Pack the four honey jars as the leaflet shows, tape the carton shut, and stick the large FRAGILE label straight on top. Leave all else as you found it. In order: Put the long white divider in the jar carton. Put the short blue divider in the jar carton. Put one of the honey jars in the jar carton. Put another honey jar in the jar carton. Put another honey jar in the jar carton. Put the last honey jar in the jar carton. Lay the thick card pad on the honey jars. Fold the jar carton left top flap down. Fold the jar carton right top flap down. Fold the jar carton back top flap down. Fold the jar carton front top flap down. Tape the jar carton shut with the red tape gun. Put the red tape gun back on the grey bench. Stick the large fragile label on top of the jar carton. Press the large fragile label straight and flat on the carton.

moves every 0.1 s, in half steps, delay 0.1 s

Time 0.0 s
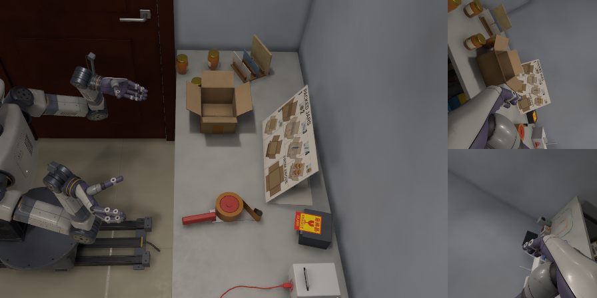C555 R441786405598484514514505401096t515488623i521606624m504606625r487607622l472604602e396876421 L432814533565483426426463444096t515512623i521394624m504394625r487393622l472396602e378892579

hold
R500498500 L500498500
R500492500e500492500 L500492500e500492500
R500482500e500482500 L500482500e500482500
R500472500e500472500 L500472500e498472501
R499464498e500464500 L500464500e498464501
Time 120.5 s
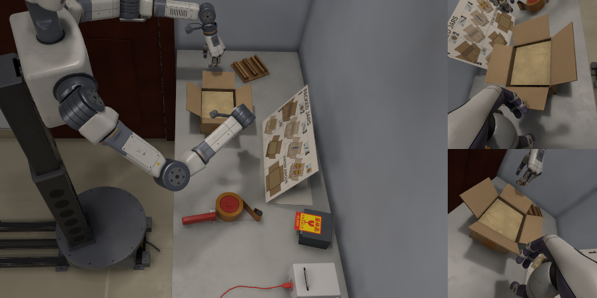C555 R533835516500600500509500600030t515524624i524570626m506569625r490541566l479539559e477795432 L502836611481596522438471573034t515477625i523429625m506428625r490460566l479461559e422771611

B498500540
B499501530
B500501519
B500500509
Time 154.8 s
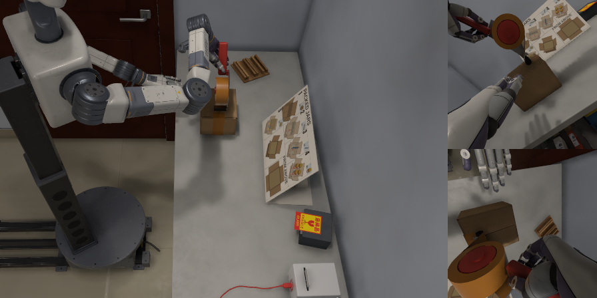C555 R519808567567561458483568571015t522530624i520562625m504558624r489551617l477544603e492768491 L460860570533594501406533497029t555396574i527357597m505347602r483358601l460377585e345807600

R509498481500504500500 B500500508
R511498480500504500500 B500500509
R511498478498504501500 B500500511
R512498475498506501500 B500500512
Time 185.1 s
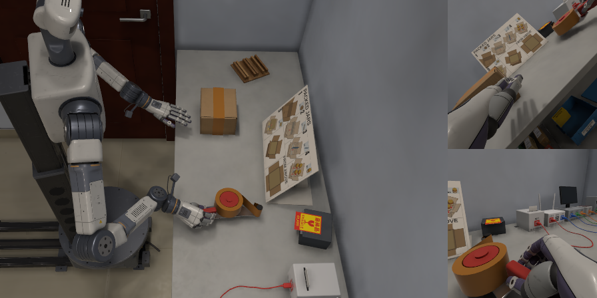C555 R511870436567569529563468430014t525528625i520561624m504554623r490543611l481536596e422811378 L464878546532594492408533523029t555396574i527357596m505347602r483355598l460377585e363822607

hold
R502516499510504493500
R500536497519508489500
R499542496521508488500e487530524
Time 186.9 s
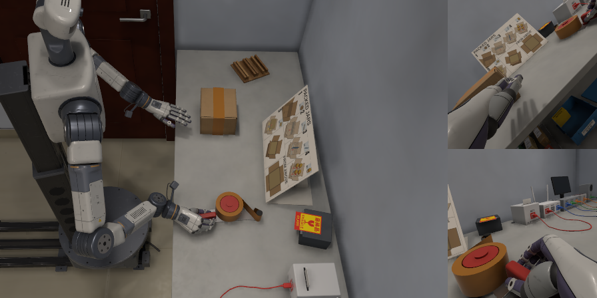C555 R511880436573561532557472423020t526525625i520563624m504557623r490544612l480537596e420818383 L464878546532594492408533523029t555396574i527357596m505347602r483355598l460377585e363822607

Rt491486499i501517501m500515502r501531508l496529512
Rt492492500i501509501r498527508l495531509
Rt495500500m500508501r498512503l496513502
Rr499507502l497512501
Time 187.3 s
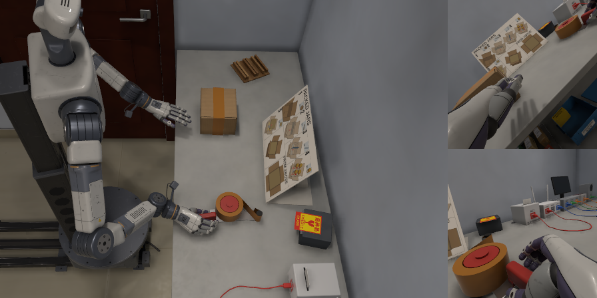C555 R511880436573561532557472423048t517513624i521579625m504573625r490574620l476569609e420818383 L464878546532594492408533523029t555396574i527357596m505347602r483355598l460377585e363823607

Rr498504501l497509500
Rt499501500
R499498498
R489486495
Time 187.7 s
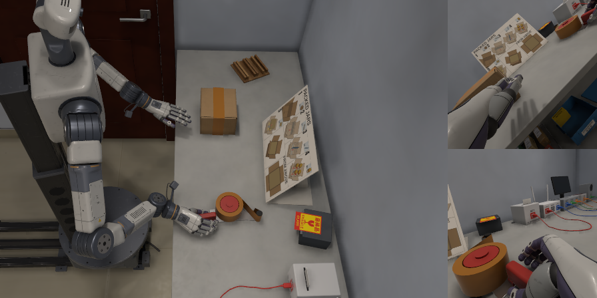C555 R511880436573561532557472423047t516515624i521577625m504577625r488578622l473579609e420818383 L464878546532594492408533523029t555396574i527357596m505347602r483355598l460377585e363823607

R480472489
R472462488
R472456488
R472444488
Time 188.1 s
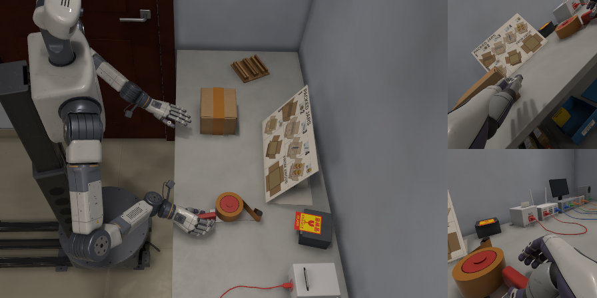C555 R507874434573561532557472423047t515515624i521577625m504577625r488578622l472580609e418814380 L464878546532594492408533523029t555396574i527357596m505347602r483355598l460377585e363823607

R474430487t500501500
R474418487
R475420488
R483446493
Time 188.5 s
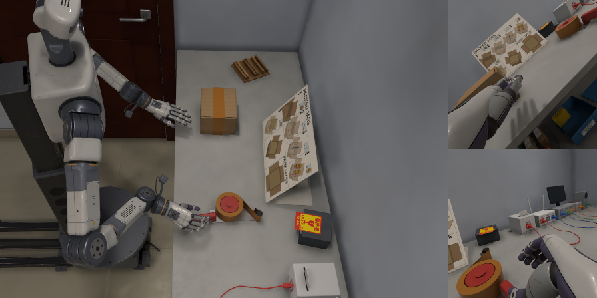C555 R502861432572561532557472423046t515516624i521577625m504577625r488578622l472580609e418804372 L464878546532594492408533523029t555396574i527357596m505347602r483355598l460377585e363823607

R493478497
hold
hold
R500500500
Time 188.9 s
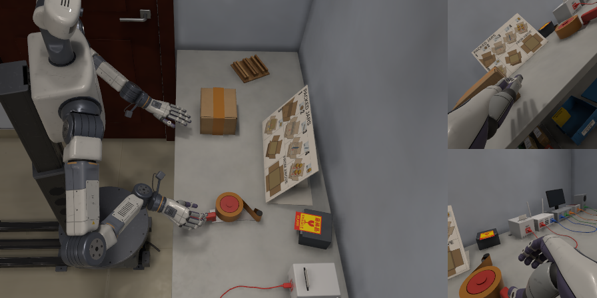C555 R500856431573561532557472423046t515516624i521577625m504577625r488578622l472580609e419799369 L464878546532594492408533523029t555396574i527357596m505347602r483355598l460377585e363823607

hold
hold
hold
R502500499
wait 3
Ri500501500
Rt500497501i501505501m500502501r500499500
Rt500488501i501514501m500509501r500486494l501494500
Rt500479500i502519501m501519501r501467476l504473492
Rt500477498i502522498m502524500r502465457l507459471
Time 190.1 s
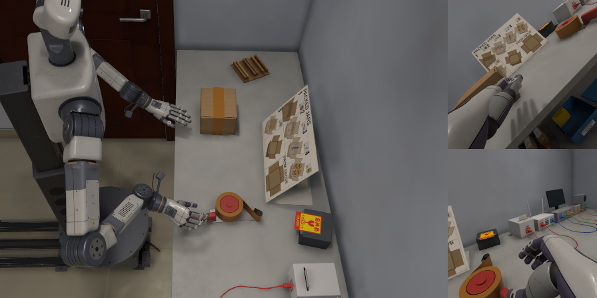C555 R501856431573561532557472423068t515505626i522591627m505586626r488562614l474571608e419799369 L464878546532594492408533523029t555396574i527357596m505347602r483355598l460377585e363823607

Rt500482498m502520499r502477454l505467455
Ri501508498r501493469l502486461
Rl500499481
Rr500501496l500501493
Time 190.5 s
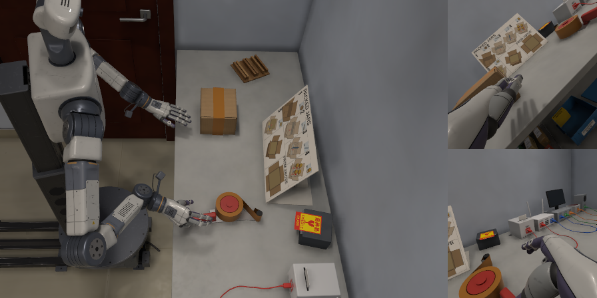C555 R501856431573561532557472423096t515488623i523605624m506605626r490540569l478538564e419799369 L464878546532594492408533523029t555396574i527357596m505347602r483355598l460377585e363823607

R507500500497498500500t500505501i500492501m500495500r500501498 L501496504501498502500
R543498502484496499500t500512501i500488501m500488500l500501497 L505472528507494507500
R583496503472494498500t500516501i500487500r500500499e538524519 L513446552514486512500
R609496506464492498500t500513501i500489500m500489500 L518428571517482517500
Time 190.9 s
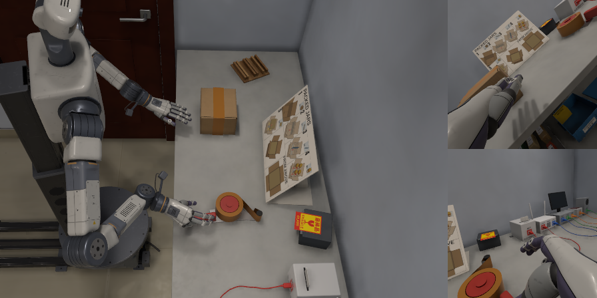C555 R505855431573562530559467426086t515496624i523596626m506598626r490540566l478539560e420799370 L464875549530595495407531521029t555396574i527357596m505347602r483355598l460377585e364822608

R615496507462492498500t500512500i500488500m500488500 L518428573518482519500
R614496505462492498500t500513500i500487500m500488500 L516426572518482519500
R614494505462492498500t500511500i500488500m500488500l501500500 L514426571518482519500
R611494505462492498500t500511500i500488500m500488500 L515426570518482519500
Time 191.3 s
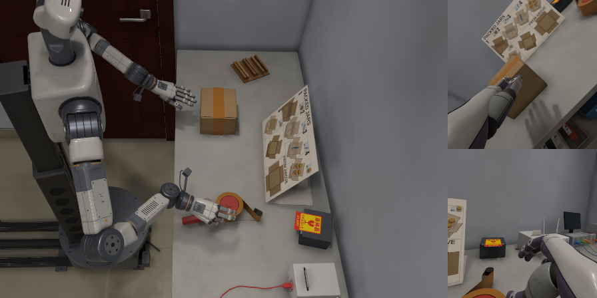C555 R528855431572567517561449440055t515512625i523581625m506584626r490540566l478539559e430806376 L467861564518598510402517512029t555396574i527357596m505347602r483355598l460377585e370814616

R612494506460492499500t500509500i500495500m500488500 L518426573520482518500
R614494505460492499500t500508500i500495500m500494500 L518428573520482518500
R614496505462490498500t500503500i500497500m500495500 L517432569517482517500
R612496506462490498500t500501499m500498499 L510456545511488512500
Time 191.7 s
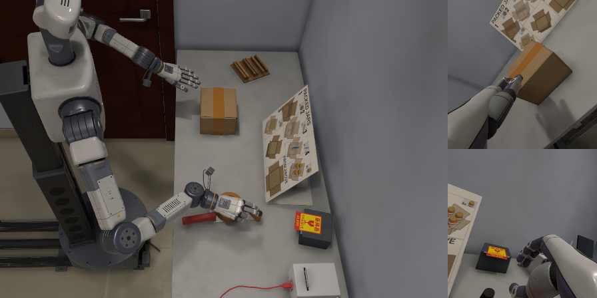C555 R550854432572569503564435459034t515522625i523572625m506572626r490540566l479539559e441812384 L469847578504597524400504501029t555396574i527357596m505347602r483355598l460377585e379809621

R612498506462492498500t501510498i500493499m500493498r500500498l500500499 L504480519
R608500504462492498500t500501500i500499500m500499500r501500500l500500501
R603504503464492498500i500501500r500500501
R588518499477494499500m500503501r500500501l500500501
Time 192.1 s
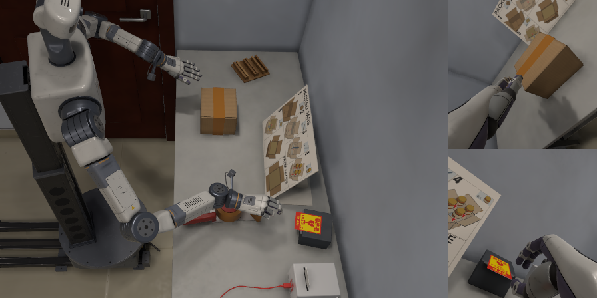C555 R571854432574567489565426481025t516527624i523567625m506568625r490540565l479539559e454815395 L470843583500596527400500497029t555396574i527357596m505347602r483355598l460377585e383807623

R570530495490498500500
R540528494
R515514497
hold
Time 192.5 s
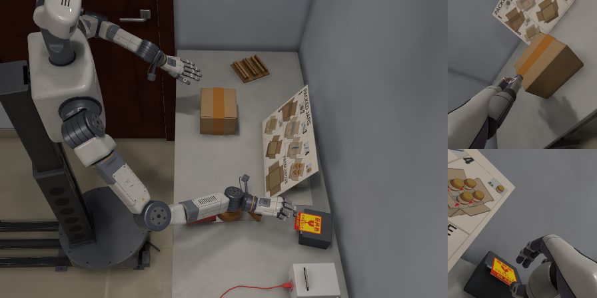C555 R584858432574566486565425488031t515524625i523570625m506570625r490540566l479539560e463816406 L470843583500596527400500497029t555396574i527357596m505347602r483355598l460377585e383807622

hold
hold
R514514500
R530526498
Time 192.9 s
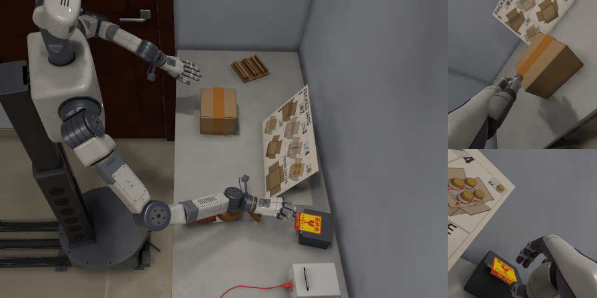C555 R583858432574566486565425488031t515524625i523570625m506570625r490540566l479539560e463816406 L470843583500596527400501497029t555396574i527357596m505347602r483355598l460377585e383807622

R538534495
R535532495
R533530494
R530526494
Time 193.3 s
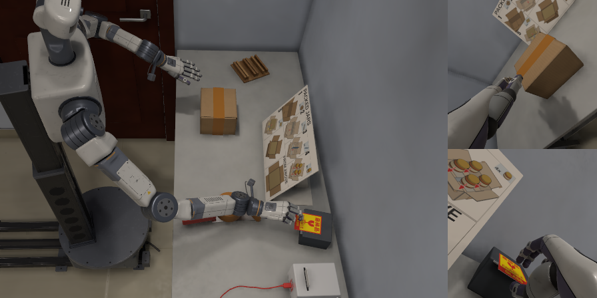C555 R590864431574566486565425487031t515524625i523570625m506570625r490540566l479539560e467816414 L470843583500596527400500497029t555396574i527357596m505347602r483355598l460377585e383807622

R519516496
hold
hold
hold
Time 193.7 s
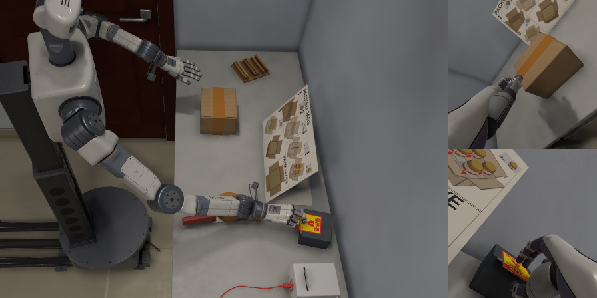C555 R594867430574566486565425487031t515524625i523570625m506570625r490540566l479539560e472815421 L470843583500596527400500497029t555396574i527357596m505347602r483355598l460377585e383807622

hold
Rt500506500i500495500m500495500
hold
Rt500506500i500495500m500495500
Rt500505500i500495500m500495500
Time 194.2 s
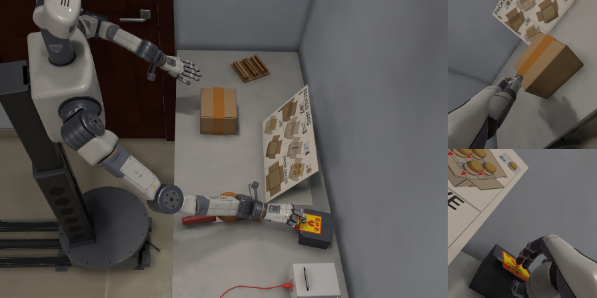C555 R594867430574566486565425487024t515528625i524566625m506567625r490540566l479539560e472815421 L470843583500596527400501497029t555396574i527357596m505347602r483355598l460377585e383807622

Rt500504500i500495500m500495500
Rt500504500i500495500m500495500
Rt500505500i500495500m500495500
Rt500505500i500495500m500495500
